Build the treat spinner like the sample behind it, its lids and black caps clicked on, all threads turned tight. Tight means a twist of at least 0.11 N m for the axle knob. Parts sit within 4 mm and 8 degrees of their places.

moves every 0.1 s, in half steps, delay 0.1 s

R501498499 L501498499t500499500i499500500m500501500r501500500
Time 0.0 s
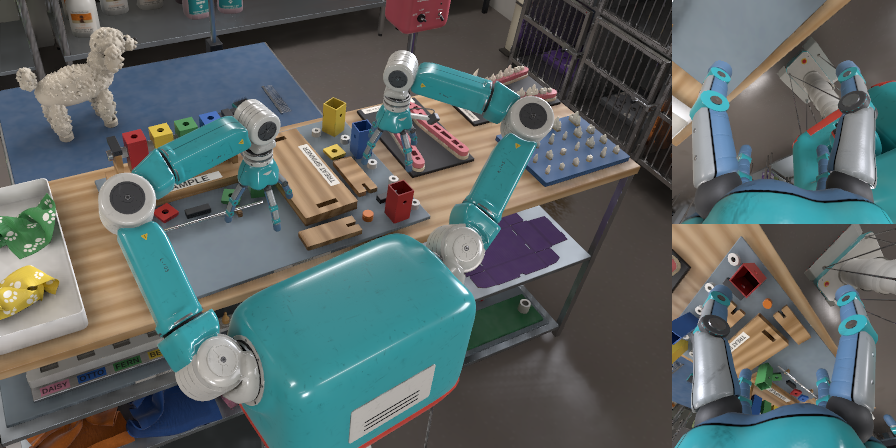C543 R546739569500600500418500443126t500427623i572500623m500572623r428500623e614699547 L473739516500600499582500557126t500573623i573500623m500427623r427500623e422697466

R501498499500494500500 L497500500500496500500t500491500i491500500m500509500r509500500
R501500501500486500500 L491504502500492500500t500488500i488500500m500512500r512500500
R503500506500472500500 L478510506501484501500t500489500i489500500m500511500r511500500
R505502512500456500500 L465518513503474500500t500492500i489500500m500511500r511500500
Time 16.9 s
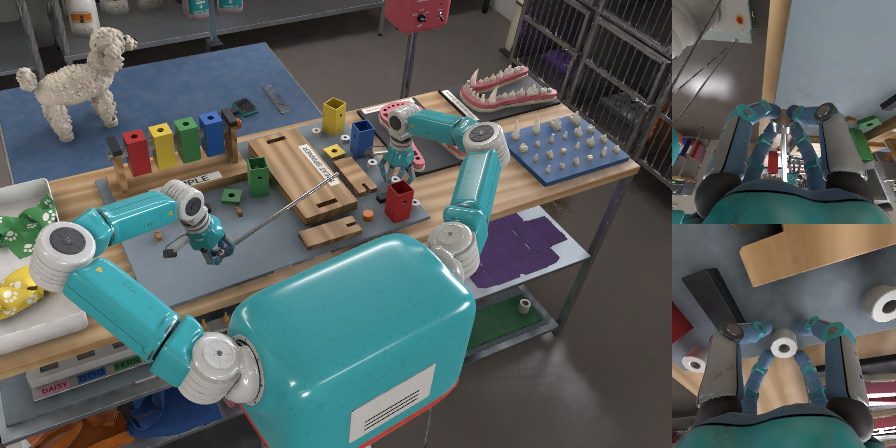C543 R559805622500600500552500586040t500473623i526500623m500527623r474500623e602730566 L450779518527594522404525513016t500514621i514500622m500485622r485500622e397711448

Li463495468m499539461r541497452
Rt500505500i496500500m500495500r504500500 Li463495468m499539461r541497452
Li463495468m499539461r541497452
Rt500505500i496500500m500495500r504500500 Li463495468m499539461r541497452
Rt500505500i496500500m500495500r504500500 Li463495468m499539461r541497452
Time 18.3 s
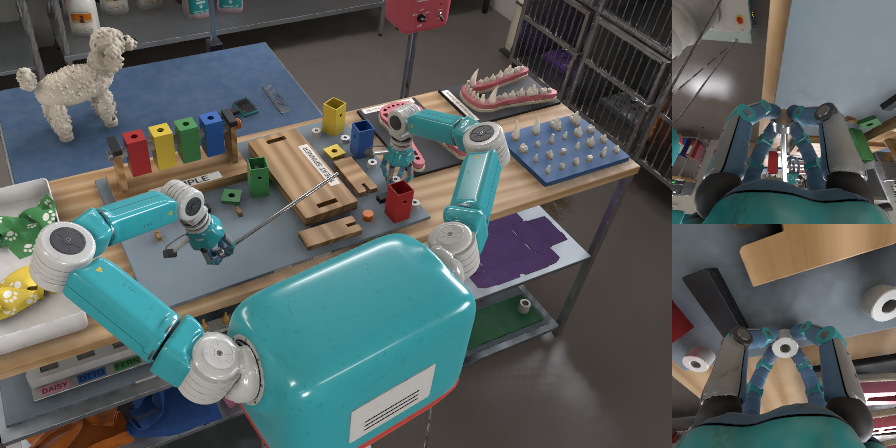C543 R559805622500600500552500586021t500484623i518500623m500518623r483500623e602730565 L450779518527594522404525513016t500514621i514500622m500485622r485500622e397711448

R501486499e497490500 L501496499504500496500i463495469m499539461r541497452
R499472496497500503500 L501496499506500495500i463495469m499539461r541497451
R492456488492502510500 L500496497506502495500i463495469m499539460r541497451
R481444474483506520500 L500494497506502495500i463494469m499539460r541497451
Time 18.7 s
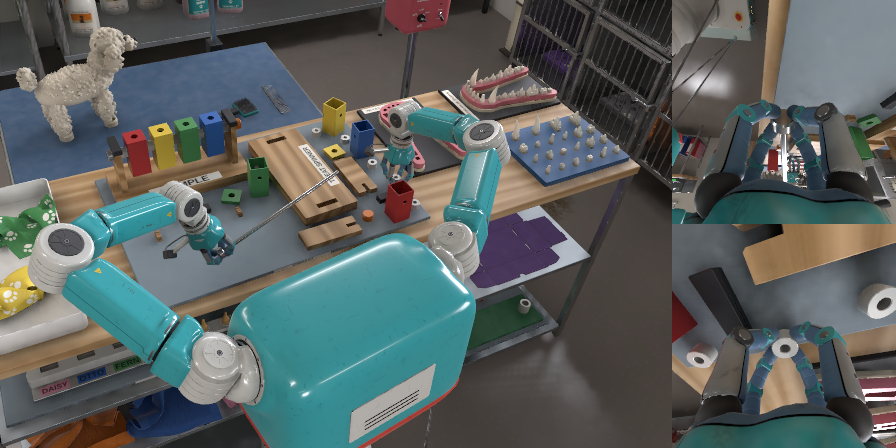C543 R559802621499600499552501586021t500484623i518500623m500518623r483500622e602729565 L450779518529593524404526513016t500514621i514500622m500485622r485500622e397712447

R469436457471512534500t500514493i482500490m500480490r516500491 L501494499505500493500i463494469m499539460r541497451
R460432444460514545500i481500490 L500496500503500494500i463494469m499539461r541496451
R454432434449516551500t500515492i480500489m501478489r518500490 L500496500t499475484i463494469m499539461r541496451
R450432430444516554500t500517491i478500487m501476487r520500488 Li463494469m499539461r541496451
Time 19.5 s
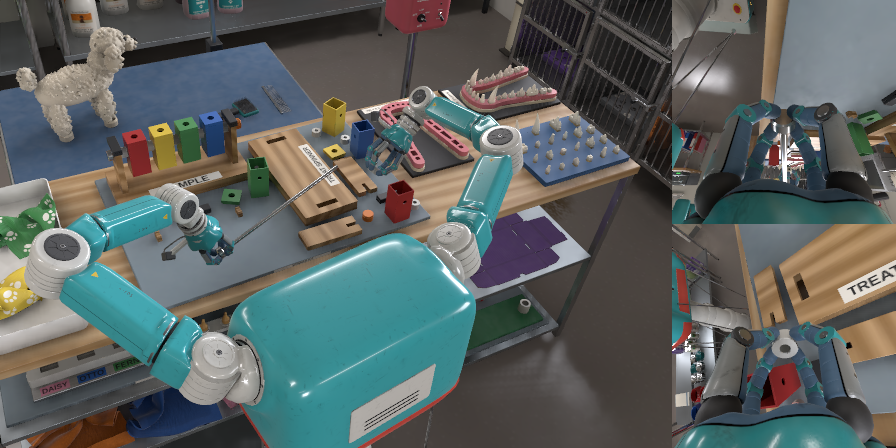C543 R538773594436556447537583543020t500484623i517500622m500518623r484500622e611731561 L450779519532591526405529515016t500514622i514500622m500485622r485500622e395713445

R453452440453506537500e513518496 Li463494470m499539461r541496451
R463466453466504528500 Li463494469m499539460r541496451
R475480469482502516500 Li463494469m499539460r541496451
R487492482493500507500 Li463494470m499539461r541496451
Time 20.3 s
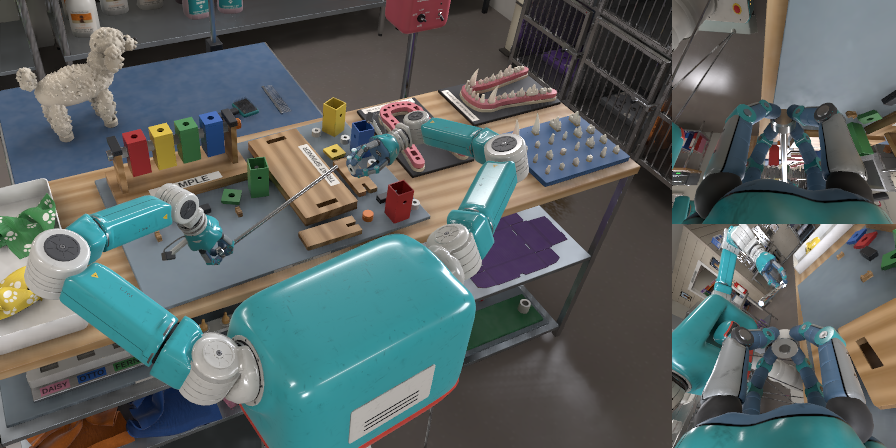C543 R527763582424517438513599511020t500484623i517500622m500518623r484500622e613734561 L450779519532591526405529515016t500514622i514500622m500485622r485500622e395713445

Li463494470m499539461r541496451
Rm501475486r521500487 Li463494470m498539461r541496451
Rm501475486 Li463494470m499539460r541496450
Rm501475486 L501498499i463494470m499539460r541496450
Rm501475486 Li463494470m498539460r541496450
Rm501475486 Li463494470m499539460r541496450
Rm502475486 Li463494470m498539460r541496450
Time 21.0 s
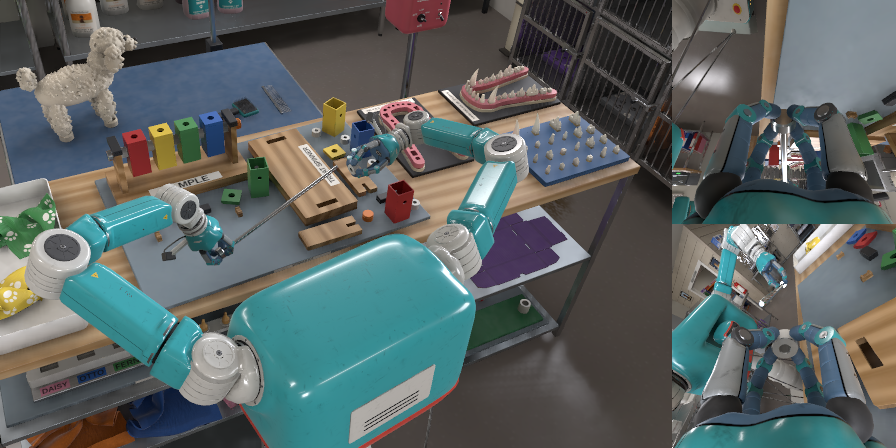C543 R527763582424517438513599511020t500484623i517500622m500518623r484500622e613734561 L450780519532591526405529515016t500514622i514500622m500485622r485500622e395713445

Rm502475486 Li463494470m499539460r541496450
R497496497m502475486 Li464494470m498539460r541496450
R496494496m502475486 Li464494470m498539460r541496450
R495492494501500499500m502475486 Li464494470m498539460r541496450
R495492491m502475486 Li464494470m498539460r541496450
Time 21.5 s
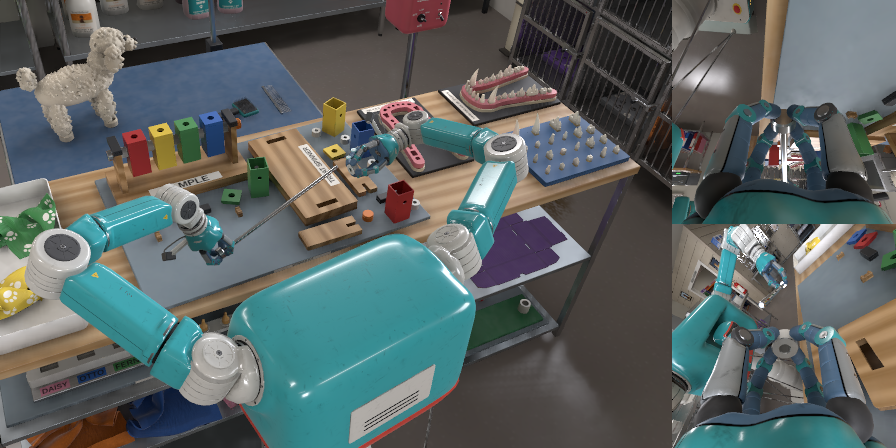C543 R526762581424517438513598511020t500484623i517500622m500518623r484500622e613734561 L450780519532591526405529515016t500514622i514500622m500485622r485500622e395713445

R495492491m502475486 Li464494470m498539460r541496450
R493492493m502475486 Li464494470m498539460r541496450
R492492494501500499500i477500486m502475486 Li464494470m498539460r541496450
R493492493m502475486 Li464494470m498539460r541496450
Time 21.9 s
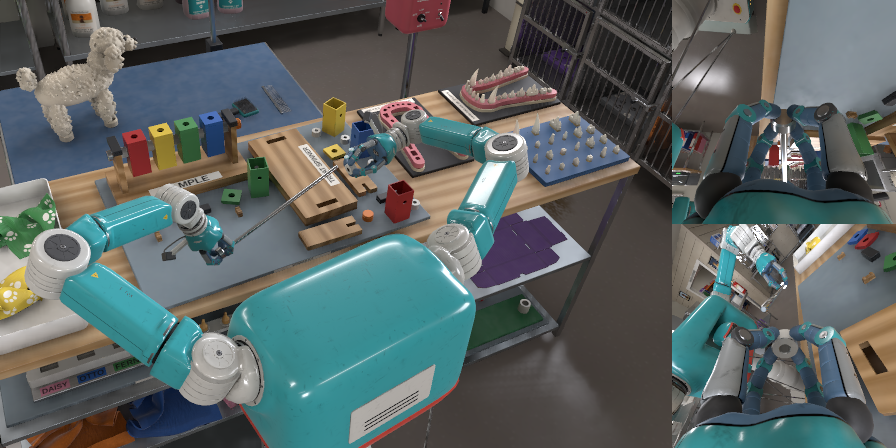C543 R525761580424518438514598512020t500484623i517500622m500518623r484500622e613733561 L450780519532591526405529515016t500514622i514500622m500485622r485500622e395713445

R493490493m502475486 Li464493470m498539460r541496450
R493490493m502475486 Li464493470m498539460r541496450
R492492491501500499500m502475486 Li464493470m498539460r541496450
R492492491m502475486 Li464493470m498539460r541496450
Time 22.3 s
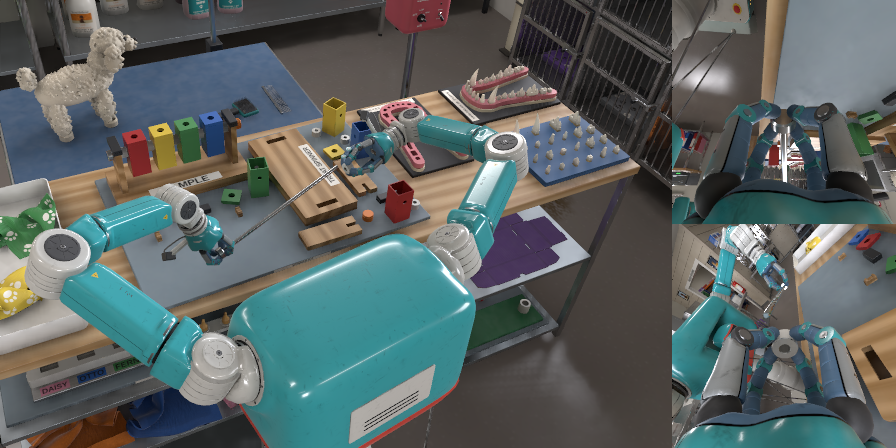C543 R523760579424519438515598512020t500484623i517500622m500518623r484500622e613733561 L450780519532591526405529515016t500514622i514500622m500485622r485500622e395713445

R493490493m502475486 Li464493470m498539460r541496450
R493492493m502476486 Li464493471m498539461r541496451
R493492493m502476486 Li464493470m498539460r541496450
R495492491501500499500m502475486 Li464493471m498539460r541496450
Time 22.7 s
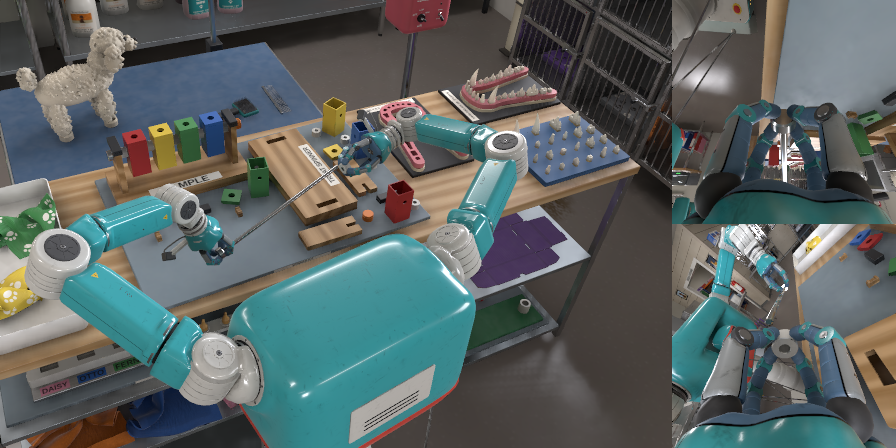C543 R521759577424520438515598512020t500484623i517500622m500518623r484500622e613732561 L450780519532591526405529515016t500514622i514500622m500485622r485500622e395713445

R495496491m502475486 Li464493471m498539460r541496450
R495500488m502476486 Li464493471m498539460r541496450
R495502488t501517490m503476486 Li464493471m498539460r541496450
R496500490m503476486 Li464493471m498539460r541496450
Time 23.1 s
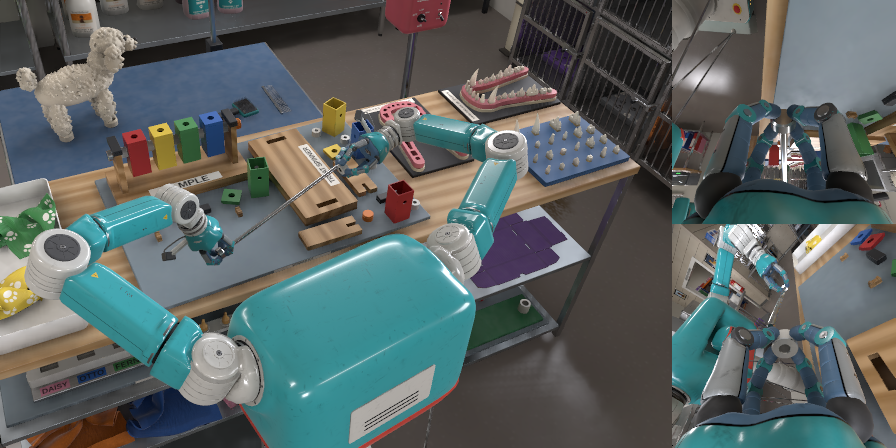C543 R519759575424521438516598513020t500484623i517500622m500518623r484500622e613732561 L450780519532591526405529515016t500514622i514500622m500485622r485500622e395713445

R498500489m503475486 Li464493471m498539460r541496450
R498502489t501517491m503475486 Li464493471m498539460r541496450
R496502490m503476486 Li464493471m498539460r541496450
R493500490m503476486 Li464493471m498539460r541496450
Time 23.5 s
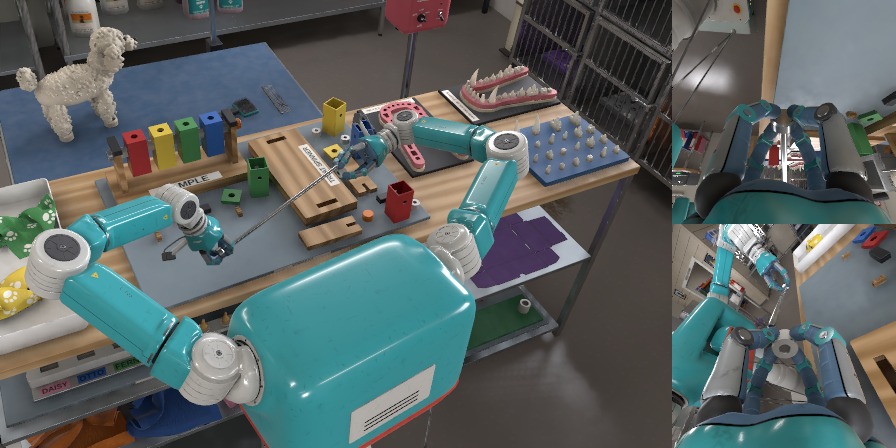C543 R519760573424521438516598513020t500484623i517500622m500518623r484500622e613732560 L450780519532591526405529515016t500514622i514500622m500485622r485500622e395713445

R492500491m503475486 Li464493471m498539460r541496450
R492500491m503475486 Li464493471m498539460r541496450
R492498491m503475486 Lt499475483i464493471m498539461r541496451
R492498491m503476486 Li464493471m498539461r541496451
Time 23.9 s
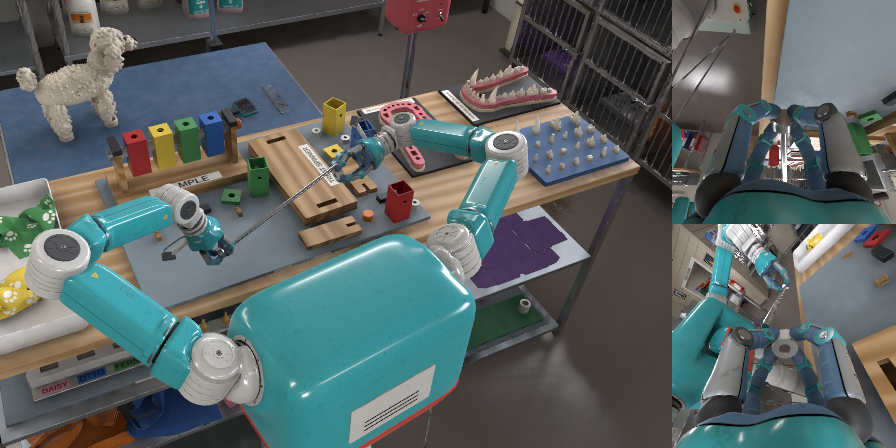C543 R517760572424521438516598513020t500484623i517500622m500518623r484500622e613732561 L450779519532591526405529515016t500514622i514500622m500485622r486500622e395713445

R490498492m503476486 Li464493471m498539461r541496451
R490500492m503475486 Li464493471m498539461r541496451
R490498492m503475486 Li464493471m498539461r541496451
R492498491m503475486 Li464493472m498539461r541496451
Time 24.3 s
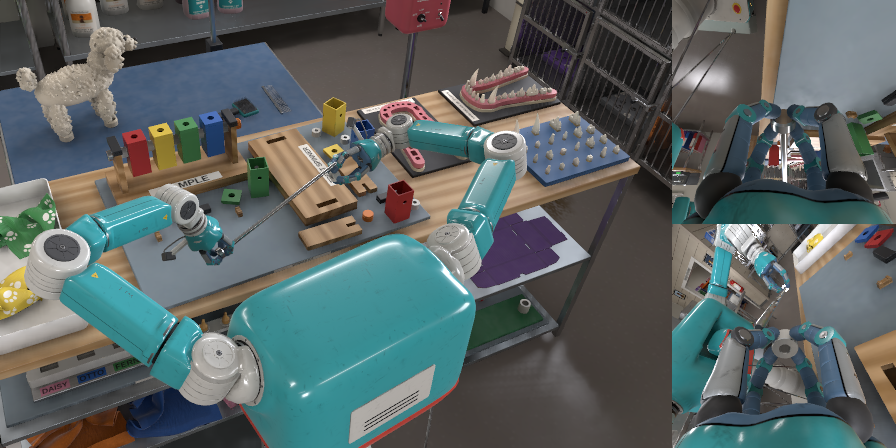C543 R514761571424521438516598513020t500484623i517500622m500518623r484500622e612733561 L450779519532591526406529515016t500514622i514500622m500485622r486500622e395713445

R493498493m503476486 Li464493471m498539461r541496451
R495498494m503476486 Li464493471m499539461r541496451
Rm503475486 Li464493471m499539461r541496451
R500498497m503475486 Li464493471m499539461r541496451
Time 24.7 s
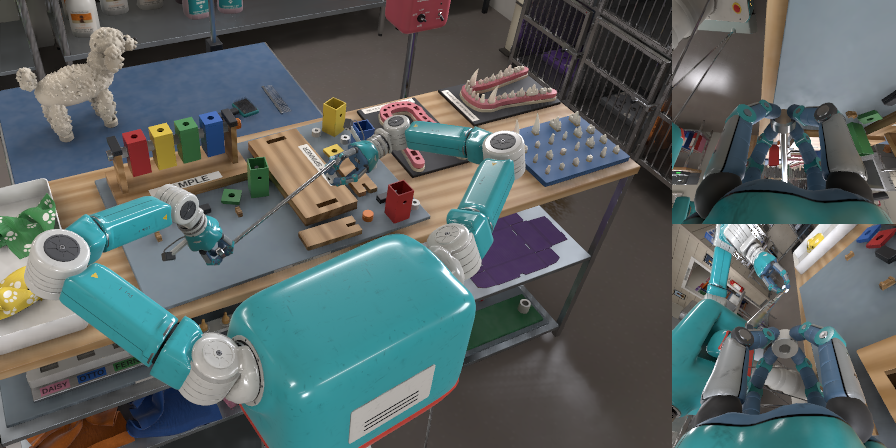C543 R513761569424520438516598513020t500484623i517500622m500518623r484500622e612733562 L450779519532591526406529515016t500514622i514500622m500485622r486500622e395713445

Rm503475486 Li464493471m499539461r541496451
Rm504476486 Li464493471m499539461r541496451
Rm504476486 Li464493471m499539461r541496451
R506494503t501517491m504475486 Li464493471m499539461r541496451
R512492508t501517491m504475486e503492497 Li464493471m499539461r541496451
R522488515t501517491m504475486e504490496 Li464493471m499539461r541496451
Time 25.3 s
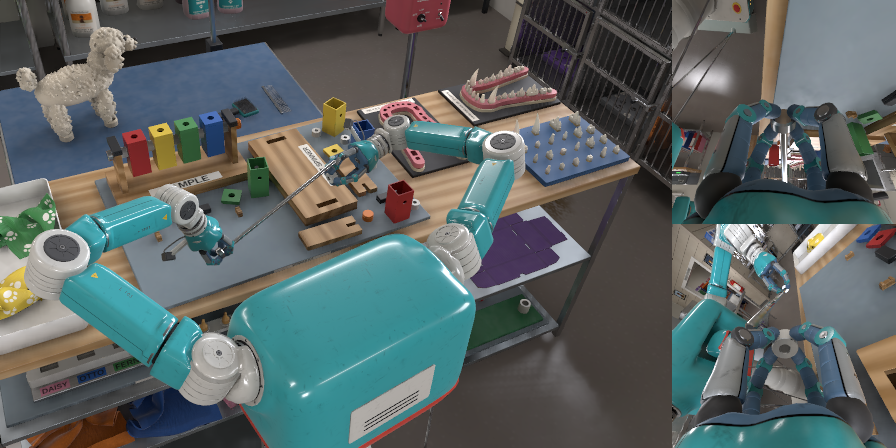C543 R514760570424521438516598513020t500484623i517500622m500518623r484500622e612732561 L450779519532591526406529515016t500514622i514500622m500485622r486500622e395713445

R531486523t501517491i476500486m504475486r521500488e510494493 Li464493472m499539462r541496451
R538488527t501517491m504476486e510496493 L500496497500500500500i464493472m498539462r541496451
R541494530499500501500t501517491m504476486 Li464493472m499539462r541496451
R537506529497500503500t501517491m504475486 L501496499500500503500i464493471m499539461r541496451
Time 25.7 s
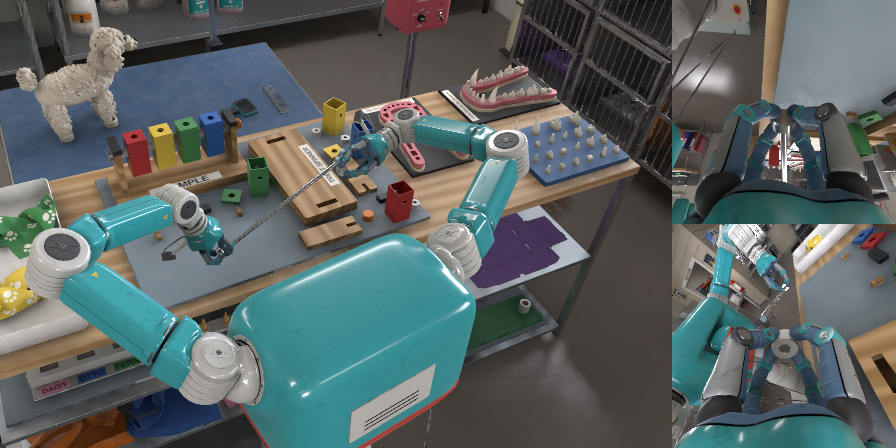C543 R522759576424520438515598513020t500484623i517500622m500518623r484500622e614731560 L450780518532591525405529515016t500514622i514500622m500485622r486500622e395713445

R531516526496502504500t501517491m504475486 L501496501498500504500i464493471m499539461r541496451
R523518520t501517491m504476486 L501498501497500506500i464493471m499539461r541496451
R515514513500500503500t501517491m504476486 L501498499495500507500i464493471m499539461r541496451
R507506505t501517491m504476486 L501496499494500505500i464493471m499539461r541496451
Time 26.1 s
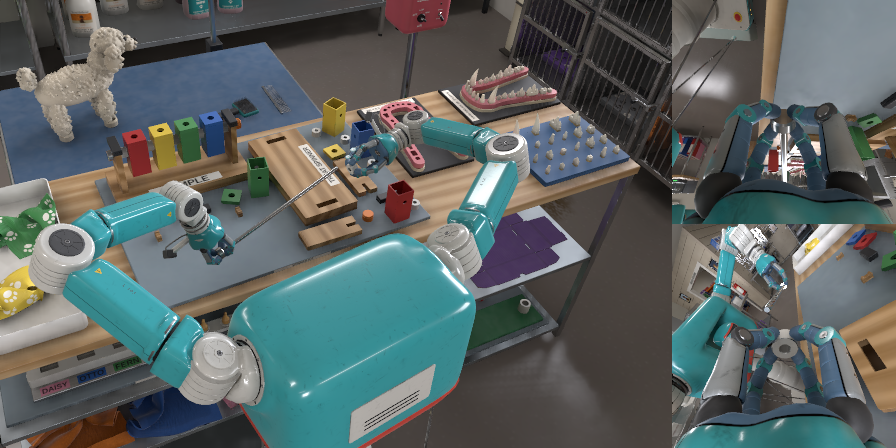C543 R527763581423517438513599511020t500484623i517500622m500518623r484500622e614734561 L450780519527594522404524514016t500514622i514500622m500485622r486500622e397712448

Rt501517491m504475486 L500498500496500504500i464493471m499539461r541496451
Rt501517491m504475486 Li464493471m499539462r541496451
Rt501517491m504476486 L501496499499500501500i464493471m499539461r541496451
Rt501517491m504476486 Li464493471m499539462r541496451
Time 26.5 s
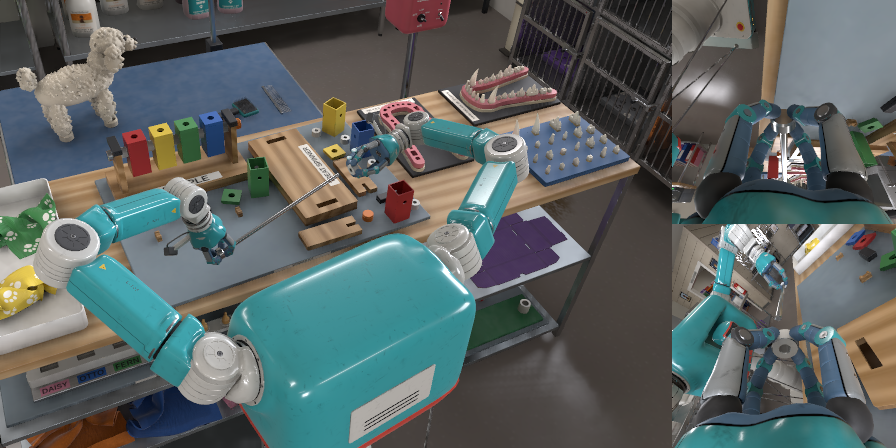C543 R527763581423517438513599511020t500484623i517500622m500518623r484500622e614734561 L449780519524595519403522513016t500514622i514500622m500485622r486500622e399711450

Rt501517491m504476486 Li464493471m499539461r541496451
Rt501517491m504476486 Li464493471m499539462r541496451
Rt501517491m504476486 Lt499475482i464493471m499539461r541496451
Rt501517491m504476486 Li464493471m499539462r541496451
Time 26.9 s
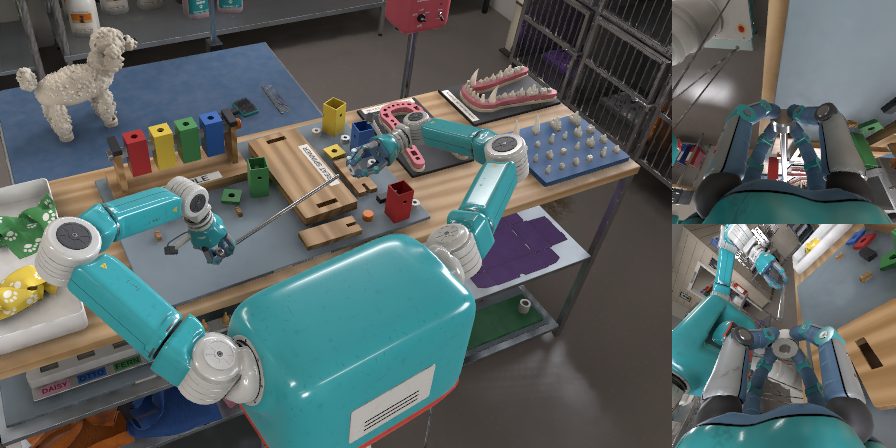C543 R527763581423517438513599511020t500484623i517500622m500518623r484500622e614734561 L450780519524595519403522513016t500514622i514500622m500485622r486500622e399711450

R500496497t501517491m504476486 Li464493471m499539461r541496451
R497496494t501517491m504476486 Li464493471m499539462r541496451
R495494494t501517491m504476486 Li464493471m499539462r541496451
R493494493t501517491m504476486 Li464493471m499539462r541496451
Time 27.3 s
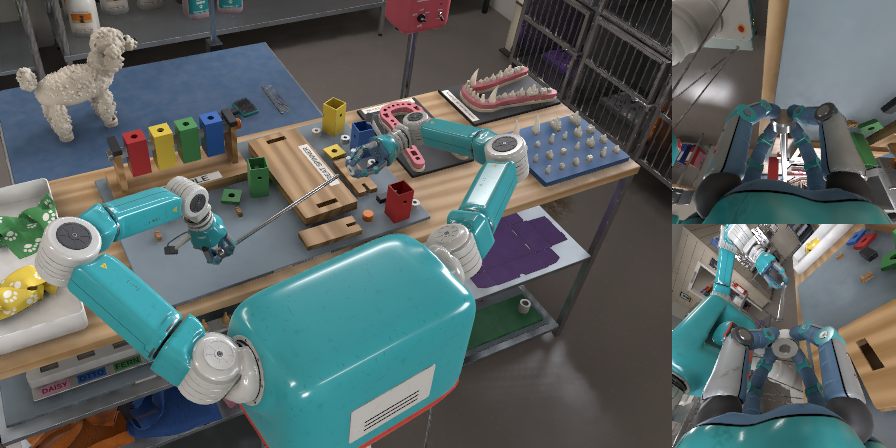C543 R526763581423517438513599511020t500484623i517500622m500518623r484500622e614734561 L450780519524595519403522513016t500514621i514500622m500485622r486500622e399711450

R492494491t501517490m504476486 Li464493471m499539462r541496451
R492494491501500499500t501517490m504476486 Li464493471m499539462r541496451
R492494491t501517490m504476486 Li464493471m499539462r541496451
R490494492t501517491i476500485m504475486 Li464493471m499539462r541496451
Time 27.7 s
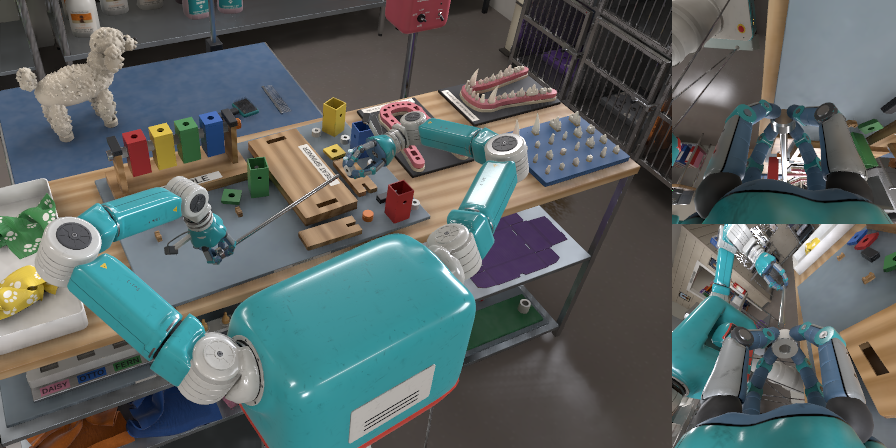C543 R524762579423518438514598511020t500484623i517500622m500518623r484500622e613734561 L450780519524595519403522513016t500514621i514500622m500485622r486500622e399711450

R492494494501500499500t501517491m504475486 Li464493471m499539462r541496451
R493494493t501517491m504476486r520500488 Li464493471m499539462r541496451
R492494491t501517490m504476486 Li464493471m499539462r541496451
R492494491t501517490m504475486 Li464493471m499539462r541496451
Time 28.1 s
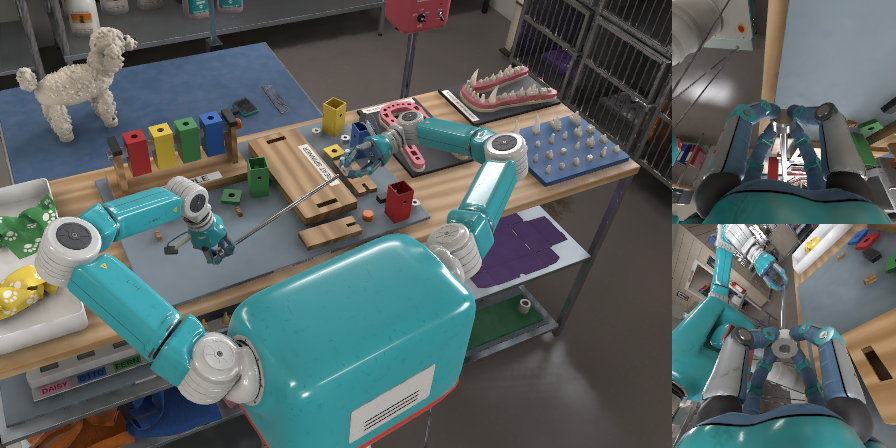C543 R522761578423519438514598512020t500484623i517500622m500518623r484500622e613733561 L450780519524595519403522513016t500514621i514500622m500485622r486500622e399711450

R492494491501500499500t501517491m504475486 Li464493471m499539462r541496451
R492494491t501517491m504476486 Li464493471m499539462r541496451
R495496491t501517491m504476486 Li464493471m499539462r541496451
R495498491t501517491m504475486 Li464493471m499539462r541496451
